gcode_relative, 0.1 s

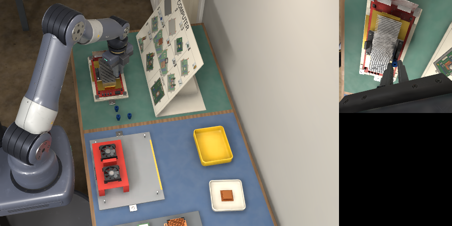R 382 369 879, -1 0 -100, 83 56 -1, 13. Base. Camera 236 -845 2269, 17 57 -80, 98 -21 6

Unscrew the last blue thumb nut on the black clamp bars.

G91 G1 X-0.1 Y0.4 Z0.0 A0.5 B0.1 C8.8 S28.3
